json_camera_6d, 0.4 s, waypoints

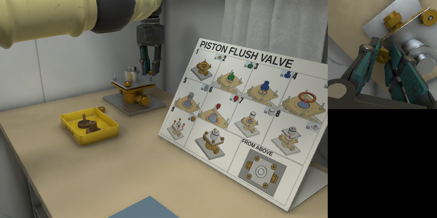R -45 -138 1138, 0 93 38, -95 -12 29, 20. Camera 437, 0 -92 -38
{"arm": {"position": [-0.045, -0.138, 1.138], "rotation": [-0.313, 0.359, -0.879, -0.950, -0.121, 0.288], "gripper": 0.020}}

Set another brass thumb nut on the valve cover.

{"arm": {"position": [-0.045, -0.131, 1.141], "rotation": [-0.314, 0.359, -0.879, -0.950, -0.122, 0.289], "gripper": 0.012}}
